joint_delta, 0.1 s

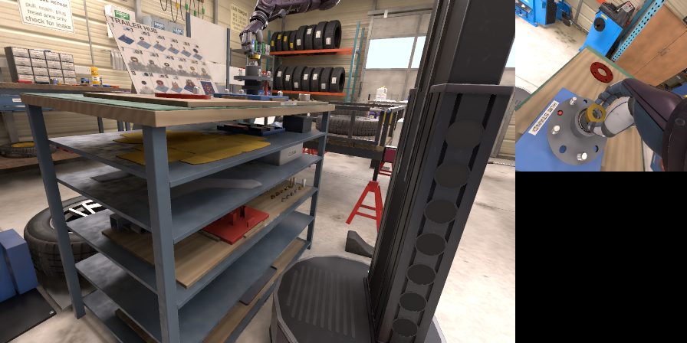R joints 71 61 -91 102 107 -47 -39, 437 -168 1023, -14 4 -99, 35 94 -1, 31, tips 12 17 105, 21 60 105, 5 61 105, -9 36 47, -18 35 43. Torso joints 823. Base. Camera 131 707 891, 28 -91 -30, -95 -31 5

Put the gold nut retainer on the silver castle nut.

R511499481499507513494485t501515497i499493499m500493498r500500500l501499501 T497 B500500500
